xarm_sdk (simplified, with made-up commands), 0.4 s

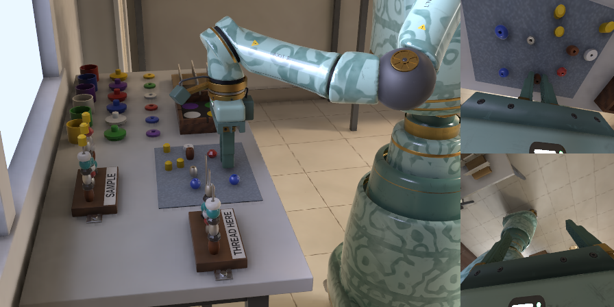R 334 -307 276, 0 0 -100, 0 -100 0, 110. L 486 333 20, 0 0 -100, 12 -99 0, 15. Camera 501 1329 520, -2 -90 -44, -100 2 -1
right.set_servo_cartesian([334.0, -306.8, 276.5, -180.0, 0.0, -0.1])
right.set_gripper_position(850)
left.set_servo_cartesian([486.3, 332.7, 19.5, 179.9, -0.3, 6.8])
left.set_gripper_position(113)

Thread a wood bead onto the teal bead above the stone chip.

right.set_servo_cartesian([333.9, -306.8, 276.5, -180.0, 0.0, -0.1])
left.set_servo_cartesian([486.1, 333.5, 34.0, 179.9, -0.3, 6.8])
left.set_gripper_position(3)
